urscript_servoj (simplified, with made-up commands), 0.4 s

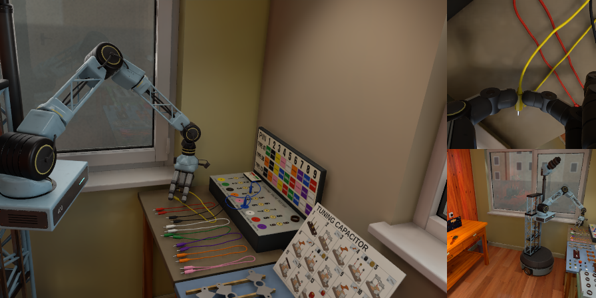R joints -77 58 -42 96 43 50 121, 523 498 804, -3 -11 -99, -26 -96 11, 5, tips 0 -18 158, 30 104 173, 0 10 160, -30 104 171. Torso joints 501. Base. Camera 609 -1118 1631, 4 93 -35, 100 -2 8
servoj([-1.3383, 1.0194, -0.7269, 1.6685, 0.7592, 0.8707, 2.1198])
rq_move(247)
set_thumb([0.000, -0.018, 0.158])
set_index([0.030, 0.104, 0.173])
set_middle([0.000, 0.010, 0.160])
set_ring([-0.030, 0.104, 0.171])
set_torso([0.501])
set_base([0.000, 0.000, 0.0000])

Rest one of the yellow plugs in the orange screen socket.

servoj([-1.3450, 1.0072, -0.7375, 1.6706, 0.7500, 0.8857, 2.1254])
rq_move(255)
set_thumb([0.000, -0.005, 0.150])
set_index([0.030, 0.109, 0.170])
set_middle([0.000, -0.008, 0.149])
set_ring([-0.030, 0.095, 0.176])
set_base([0.000, 0.000, -0.0003])
